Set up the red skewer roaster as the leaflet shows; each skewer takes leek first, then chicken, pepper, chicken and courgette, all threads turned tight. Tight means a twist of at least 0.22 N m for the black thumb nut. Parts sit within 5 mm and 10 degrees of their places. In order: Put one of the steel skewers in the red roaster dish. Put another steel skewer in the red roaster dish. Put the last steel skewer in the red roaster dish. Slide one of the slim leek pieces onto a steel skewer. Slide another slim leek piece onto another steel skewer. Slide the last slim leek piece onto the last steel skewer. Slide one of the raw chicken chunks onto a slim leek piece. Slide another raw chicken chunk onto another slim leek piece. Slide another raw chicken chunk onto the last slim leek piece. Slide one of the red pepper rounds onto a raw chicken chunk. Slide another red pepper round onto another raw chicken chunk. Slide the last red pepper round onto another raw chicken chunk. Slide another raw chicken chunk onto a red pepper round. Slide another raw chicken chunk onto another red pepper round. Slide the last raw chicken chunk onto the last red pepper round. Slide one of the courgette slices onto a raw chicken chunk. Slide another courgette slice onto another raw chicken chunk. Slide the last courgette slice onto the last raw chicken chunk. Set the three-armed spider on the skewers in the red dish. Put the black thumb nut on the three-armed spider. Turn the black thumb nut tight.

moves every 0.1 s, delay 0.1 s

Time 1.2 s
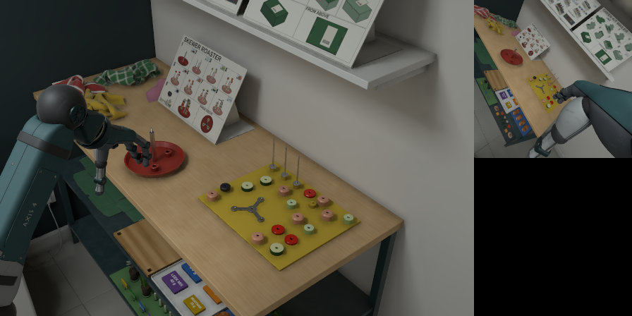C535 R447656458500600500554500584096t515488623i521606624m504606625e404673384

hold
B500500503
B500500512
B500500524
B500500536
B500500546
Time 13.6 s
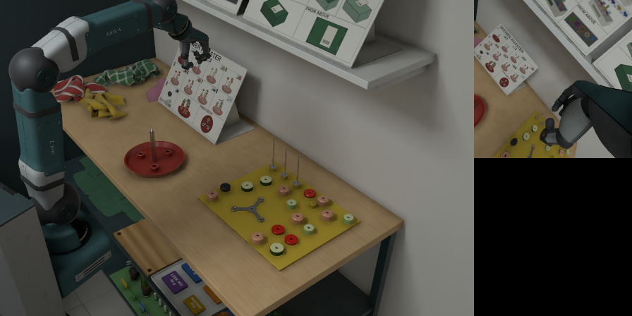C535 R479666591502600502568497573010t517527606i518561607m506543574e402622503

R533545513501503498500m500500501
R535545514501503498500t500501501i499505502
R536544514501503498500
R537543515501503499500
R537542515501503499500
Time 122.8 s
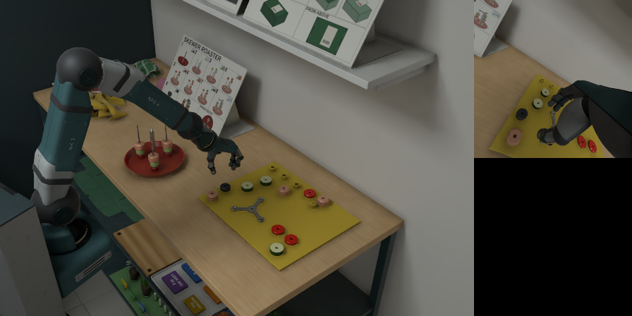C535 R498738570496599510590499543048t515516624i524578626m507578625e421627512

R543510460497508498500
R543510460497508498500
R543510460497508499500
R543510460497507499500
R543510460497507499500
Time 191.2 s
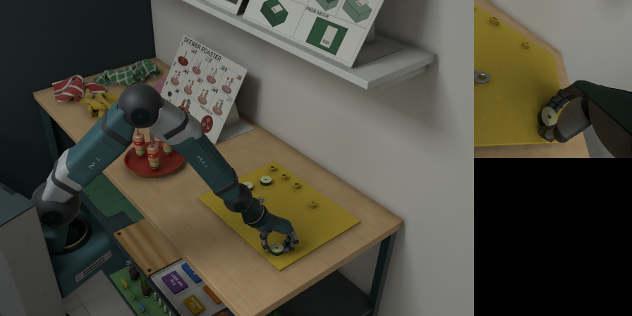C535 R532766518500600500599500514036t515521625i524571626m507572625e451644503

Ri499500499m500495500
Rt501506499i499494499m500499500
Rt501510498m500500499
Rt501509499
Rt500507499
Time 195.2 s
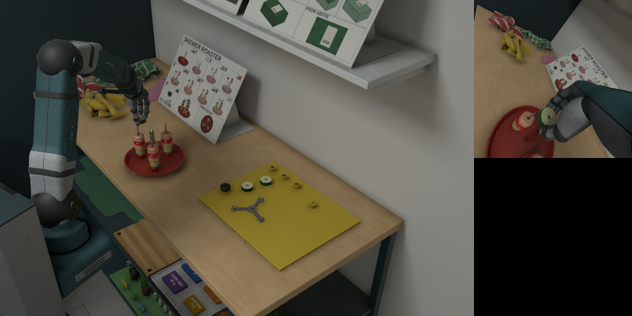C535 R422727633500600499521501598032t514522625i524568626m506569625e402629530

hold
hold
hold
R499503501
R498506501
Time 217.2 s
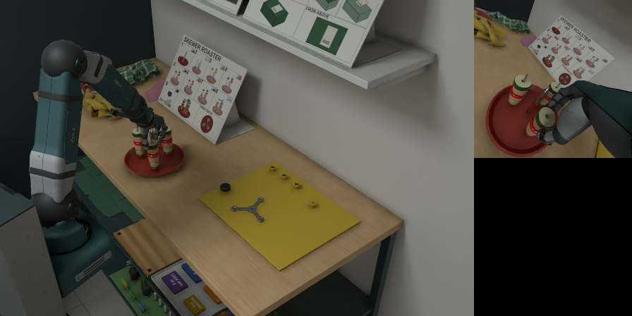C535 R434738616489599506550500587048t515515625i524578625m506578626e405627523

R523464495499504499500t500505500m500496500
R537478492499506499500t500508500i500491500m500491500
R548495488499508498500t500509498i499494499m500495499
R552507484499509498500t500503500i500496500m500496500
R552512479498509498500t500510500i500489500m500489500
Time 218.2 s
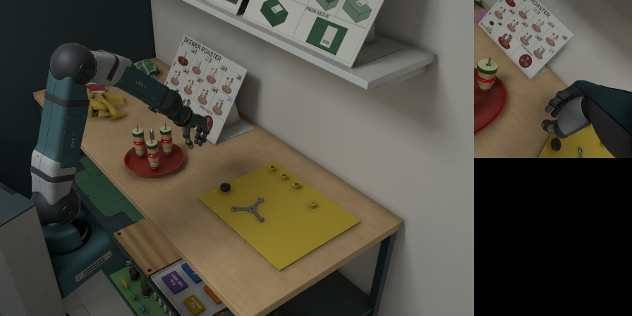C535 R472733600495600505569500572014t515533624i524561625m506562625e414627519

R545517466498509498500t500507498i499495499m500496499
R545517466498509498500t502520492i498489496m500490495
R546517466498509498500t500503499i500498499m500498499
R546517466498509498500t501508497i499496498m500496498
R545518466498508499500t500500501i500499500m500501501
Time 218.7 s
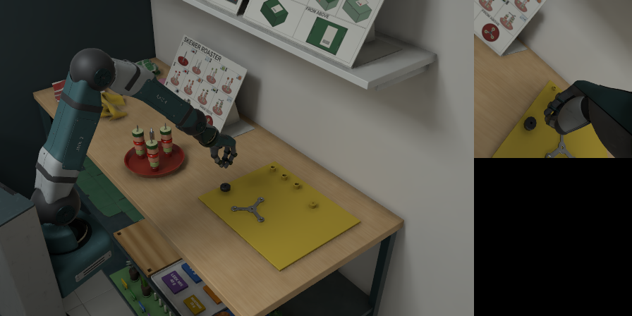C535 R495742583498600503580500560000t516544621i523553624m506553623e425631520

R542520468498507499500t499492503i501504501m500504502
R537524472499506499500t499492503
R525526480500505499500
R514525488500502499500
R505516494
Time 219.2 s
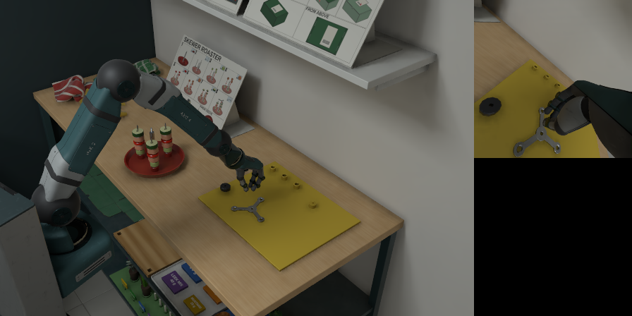C535 R515755569499600501587500549006t515537624i524557625m506557625e440639521

R502506498500500499500
hold
hold
R500502509500498500500
R501505519500497500500
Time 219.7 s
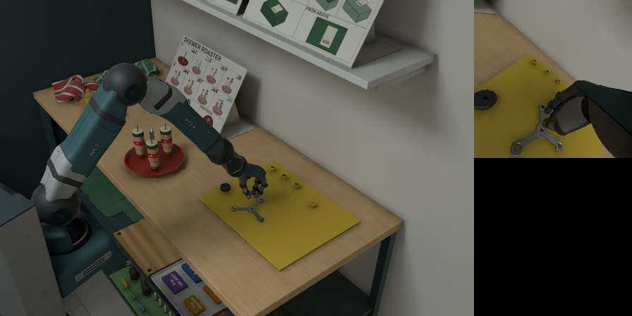C535 R516757568500600500587500549006t515536624i524557625m506557625e441640522

R501511526500496500500
R501516525500496500500
R500518516500497500500
R501516506
R508510497500501500500
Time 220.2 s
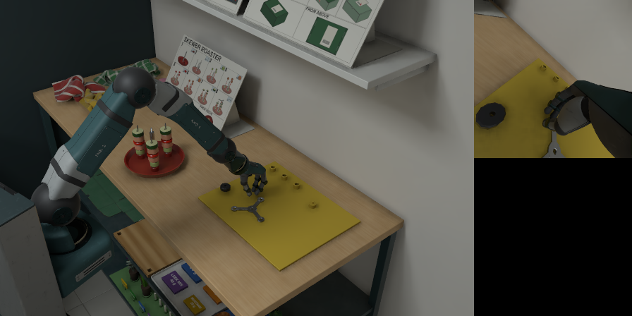C535 R516764578500600500584500554006t515536624i524557625m506557625e444646527

R516504492500503500500
R518500490501504500500
R515500489501503500500
R514500488500503500500
R513500487500503500500
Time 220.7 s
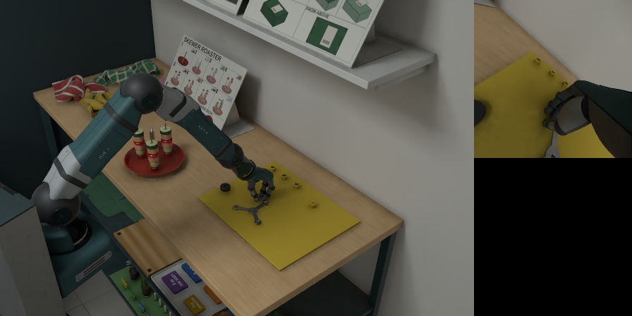C535 R523766575500600500586500550006t515536624i524557625m506557625e448649527

R512500487500503500500
R511500486500503499500
R510500485500503499500
R508500484500503500500
R507500483500503500500
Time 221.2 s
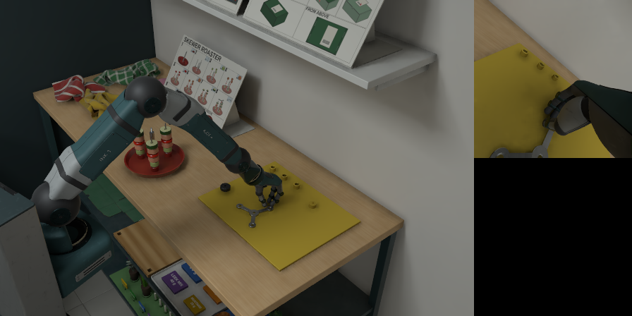C535 R529766568501600500589499546006t515536624i524557625m506558625e451650524

R506500483500503500500
R505500483500503500500
R503498483500503500500t500499500
R501490489500502500500
R497482494t500493500i500506500m500506500
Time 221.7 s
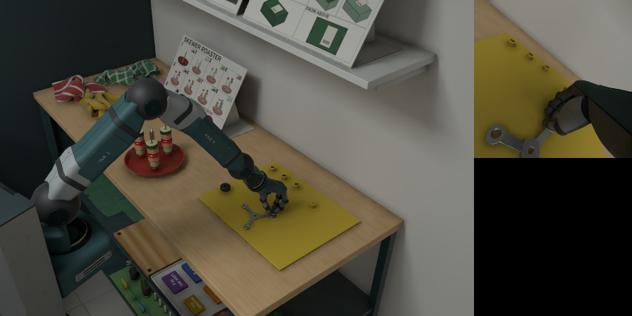C535 R531766559500600500592500540006t515536624i524557625m506558625e452649520

R485482494t500492500i500508500m500508500
R474486493t500495500i500506500m500506500
R473492493500499500500t500493500i500507500m500507500
R479497494
R488500497
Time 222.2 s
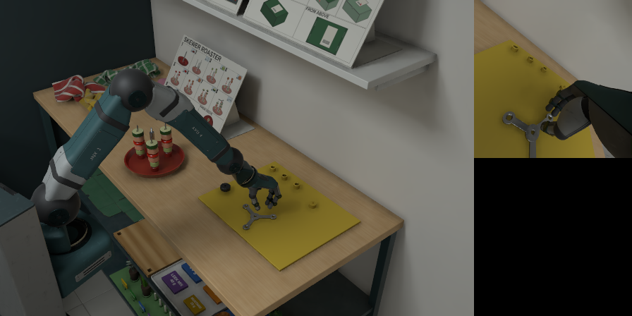C535 R522758556501600500591499540025t515527624i524567625m506567625e443640516

hold
hold
hold
hold
Rt500496501i499506502m500496498
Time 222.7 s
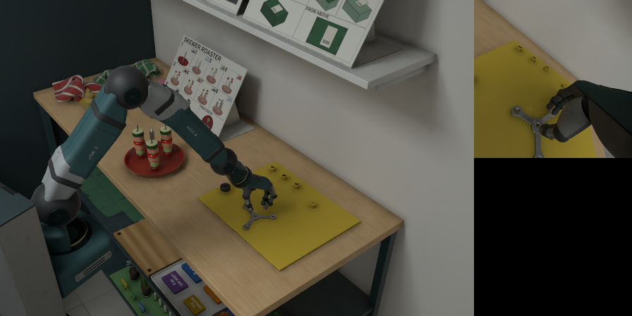C535 R520758555500600500591499541030t515524624i524569625m506569625e442639516

Rt500485502i497517503m499484487
Rt500473501i496528501m499475468
Rt500471498i495528497m500482462
Rt501479497i494518496m501492470
Rm501499482
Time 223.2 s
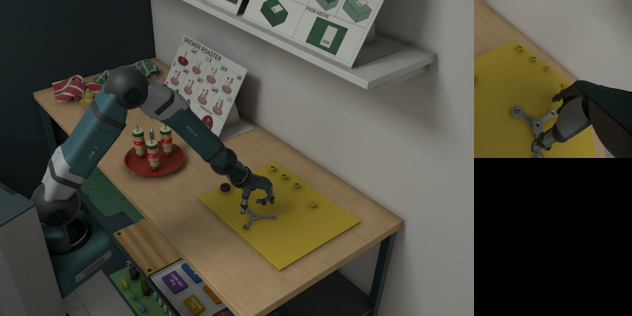C535 R520758555500600500591499541066t515493624i518603625m506544584e442639516

Rt500495499m501499491
hold
Rt500505501i500493501
R496505500t500512501i499487501
R493509500500499500500t500514501
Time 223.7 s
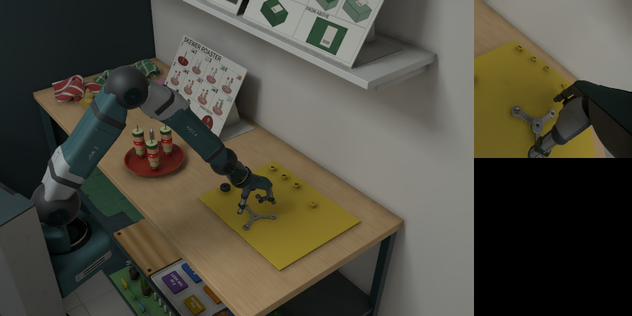C535 R520759555500600500591499541064t515492624i516598626m507543575e442639516

R494507500t500511497i500494498
Rt500510491i500493489
Rt501512483i501489482
R500500500t500510486i501490485
Rt499506494i500497497
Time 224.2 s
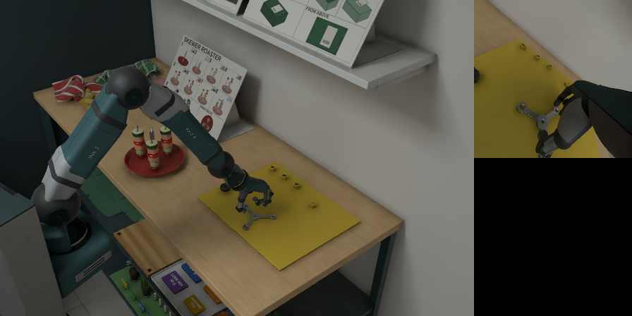C535 R518761555500600500591499541031t516515610i516578610m507543575e443640517

Rt499506498i500496500m500500498
Rt500502498i500497498m500501500
Rt501502498i501499497
Ri500500498m500500501
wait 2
R500510500
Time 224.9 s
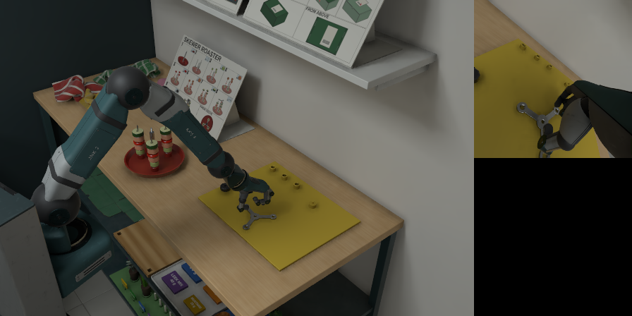C535 R518761555500600500591499541025t516519607i516575608m507544575e443640517

R500520500
R500524500
R501521500
R501513497500501500500
R502505495
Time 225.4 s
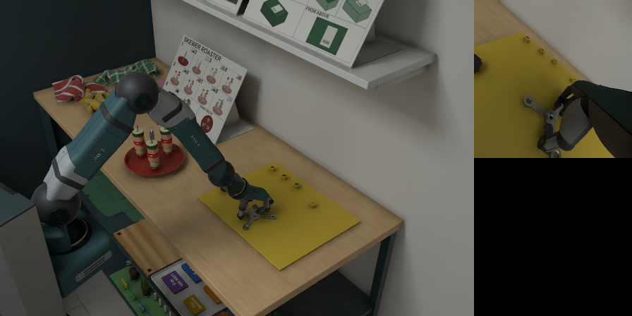C535 R518770555500600500591500541025t516519607i516575607m507543575e448645519

R501502496
hold
R500502499
Rt500504500i500495501
hold
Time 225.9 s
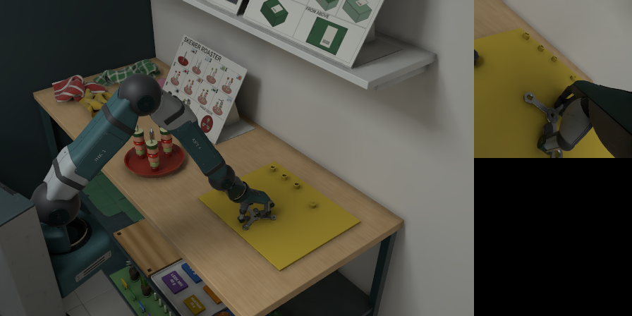C535 R518771554501600500591499540024t517520606i516574607m507543575e449645519

R500502500
Ri500495500
hold
Rt501503500i501495500
Rt501503500i501496501
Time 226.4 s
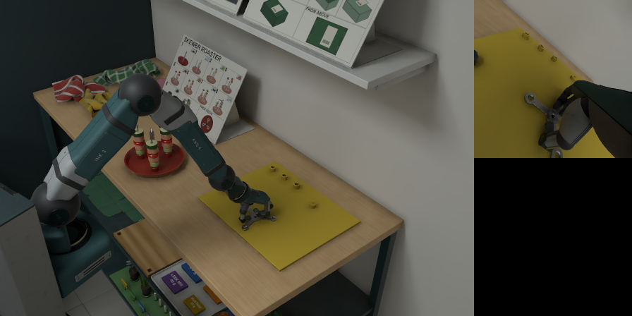C535 R518771554501600500591499540016t517524606i517566607m507543575e449645519

Rt501504500i501496501
Rt500499500i499500500
Rt500501499i500499499m500500499
Rt500503499i500497499m500500497
hold
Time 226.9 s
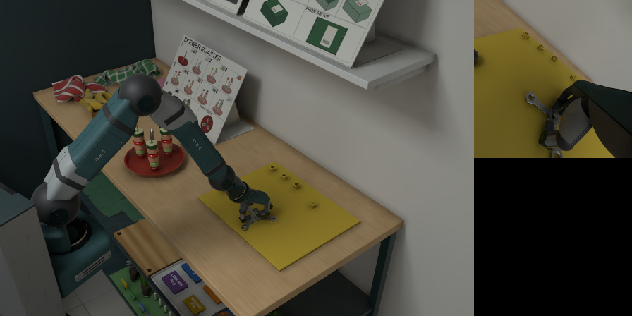C535 R518771554501600500591499540014t517525606i518565607m507543573e449645519

Rm500500497
Rt500503499i501495499m500500497
hold
R500501500t500504498i501494498m500500497
R500494500
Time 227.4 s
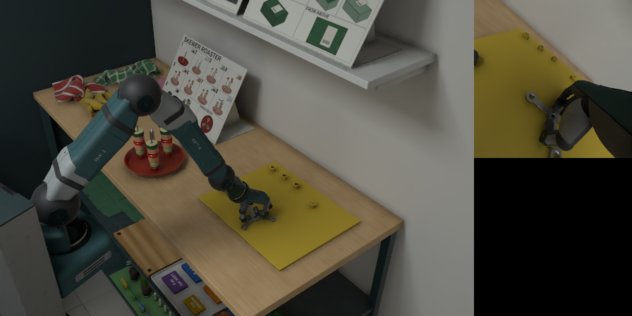C535 R518771554501600500591499540013t517527606i518565608m507544569e449645519

R500484500m500500497
R497470502
R492460507500498500500m500500497
R481459516500496500500
R471465525500493501500
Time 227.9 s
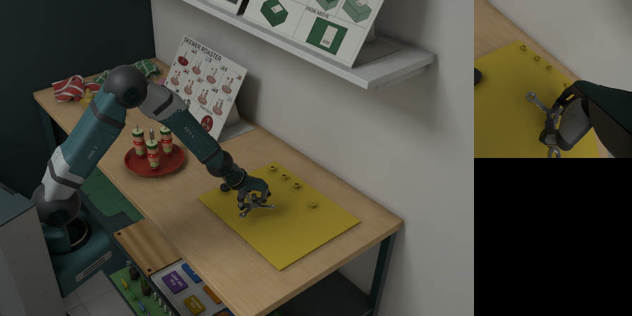C535 R515756557501600501590499543013t518527606i517566608m507544565e438637516

R464472531500492501500m500501498
R461477535501491501500
R459480536501490501500
R459480537501489501500
R459480537501489501500
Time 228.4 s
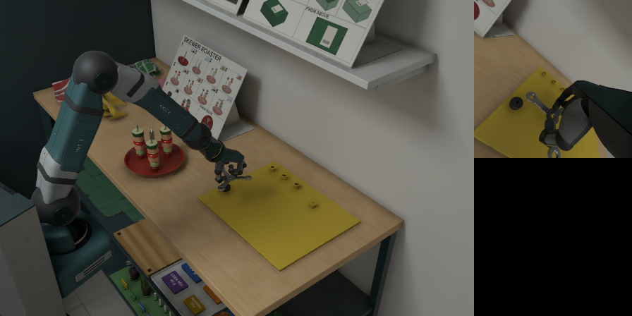C535 R495743574500600501582499558013t518527606i517566608m507545563e423629516

R458480537501489501500
R458480538501489501500
R457479538501489501500
R457480538500489501500
R457481538500489501500
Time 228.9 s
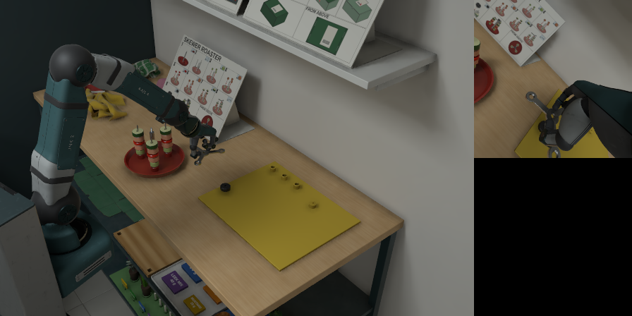C535 R474733592499600502568500573013t518527606i517566608m507545563e412626515

R457484539501488501500i501493497
R456487539501488501500t498502499
R455493540500488501500
R454496540500488501500
R453500540500488501500
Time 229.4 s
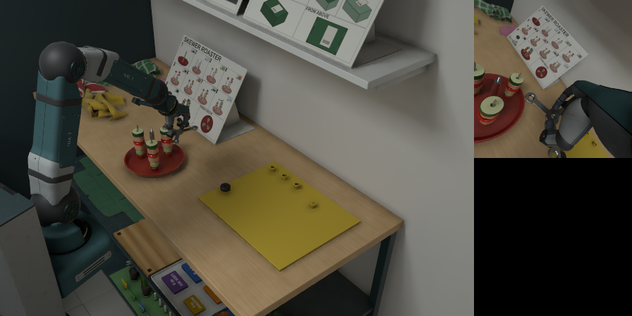C535 R455727609497600501553500585013t517527607i517565608m507545563e408625517

R454500540501488500500
R456504538501489500500
R460508534501490500500
R470514524500493501500
R482517514
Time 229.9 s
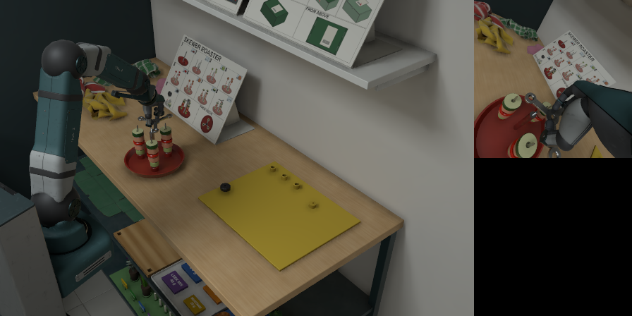C535 R433730628497600501535500594013t517527607i517565608m507545563e405629529

R492513507501499500500
R496505503501499500500
hold
hold
R500501500501502501500
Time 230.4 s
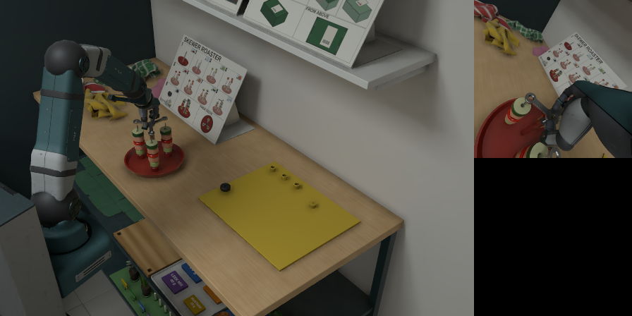C535 R431733630497600501533500594013t517527607i517565608m507545563e406630532

R500501500501503502500
R500503500
R500505500500501501500
R500507500
R500507500
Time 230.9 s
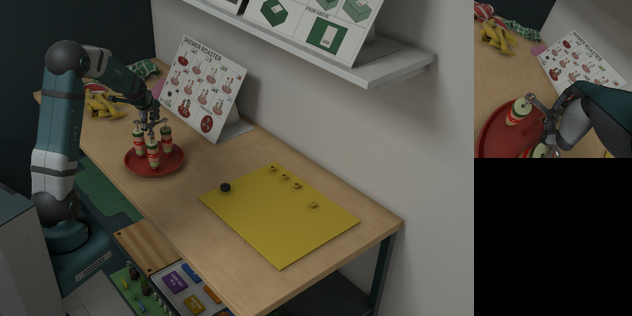C535 R431735630495600502536500593013t517527607i517565608m507545563e406631533

R500507500
R500507500
R500508499
R500509499
hold
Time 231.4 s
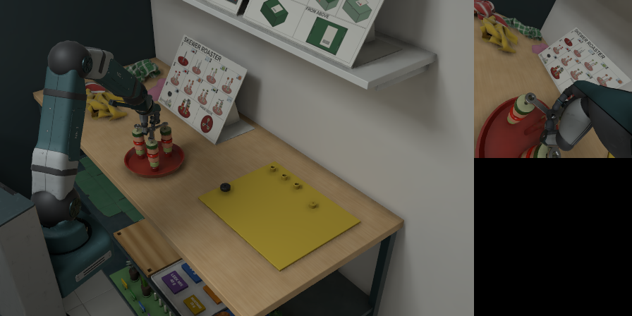C535 R431739630495600502536500593013t517527607i517565608m507545563e406632534

hold
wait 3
R500500500t500501499i501497498
Rt500501500i500499500
Rt500498500i500502500
Rt499495500i499505500
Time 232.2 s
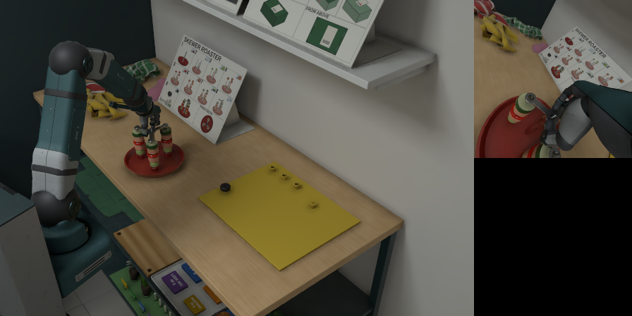C535 R431740630495600502536500593013t517527607i518565608m507545563e407632535

Rt499494500i499508500m500499503
Ri499505500m500499506
Rm500500506
Rt501500499m500500506
Rm500500505
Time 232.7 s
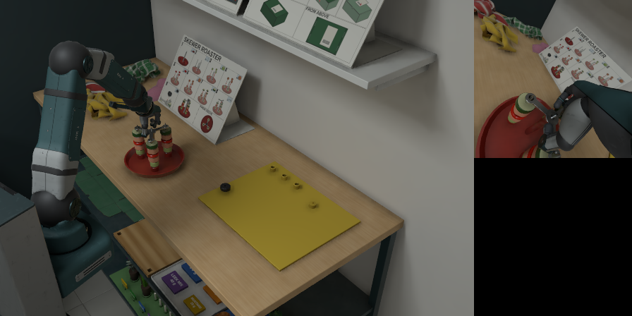C535 R431740630495600502536500593023t516521607i516572608m507544569e407632535

Rm500500504
hold
hold
R500489500
R500478500
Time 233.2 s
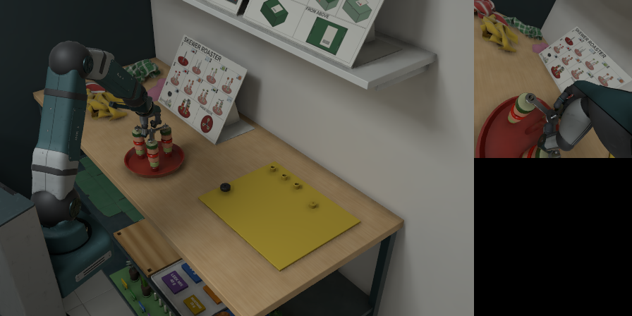C535 R431739630495600502536500593022t517521606i516572608m507544574e406632534

R500472500m500500501
R500475500
R500484500
hold
hold
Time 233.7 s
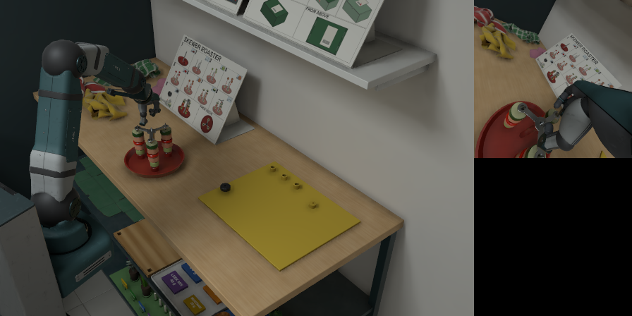C535 R431729630495600502536500593022t517521606i516572608m507544574e405629529

hold
Rt500500501i500501501
Rt501495509i500508510m499501512
Rt503484516i502520516m498514534
Rt500474515i503528513m499537546
Rt498475508i505522505m501557535
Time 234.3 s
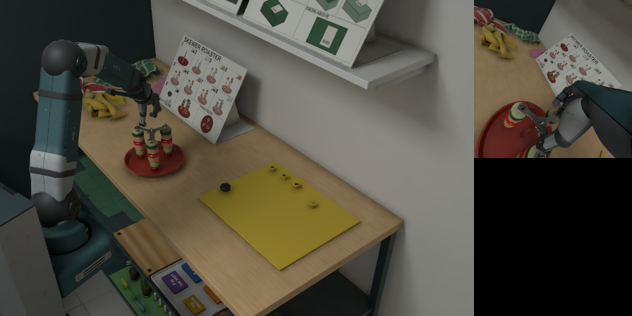C535 R431729630495600502536500593044t519510620i517589623m505550601e405629529

Rt498484501i506510500m502541516
Rt498493499i504503499m501526501
Rt499496499m500511499
hold
Ri501503499
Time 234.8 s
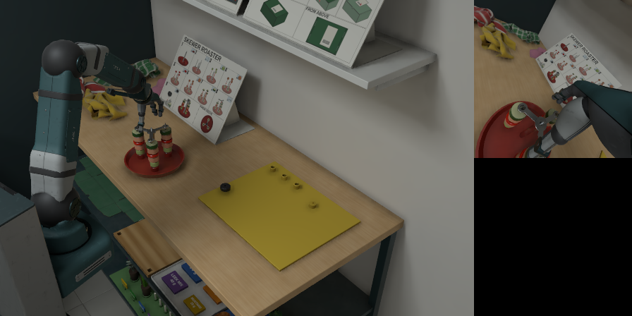C535 R431729630495600502536500593096t516488623i523602625m506605625e405629529

R503501498t500511501i501495500m500492500
R512503492500502500500t500512501i501490500m500488500
R524505485500505499500t499514501m500488500
R535507477500507499500t499513500i500495498m500488500
R542509472500509499500t500513500i500492499m500488500
